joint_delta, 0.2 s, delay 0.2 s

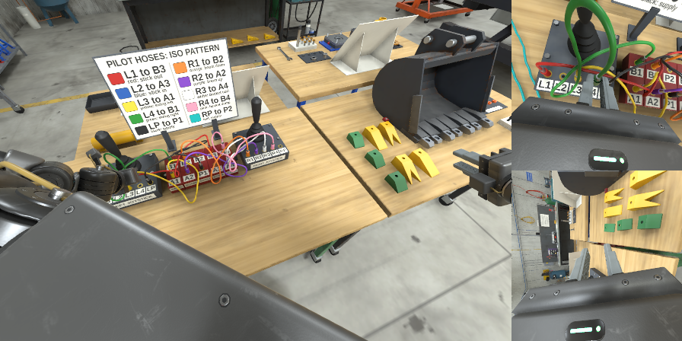R joints 79 65 -88 116 -20 -28 -21, 635 -302 305, 83 35 -44, -20 -56 -81, 27. L joints 21 100 -85 134 13 -62 -61, 290 589 135, 48 47 -74, 70 -72 -1, 13. Torso joints 807. Base. Head 25 53. Camera 118 31 694, 54 26 -80, 42 -91 0

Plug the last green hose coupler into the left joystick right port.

R500500500500501500499500 L495442477434553504457487 B500500500 E500500
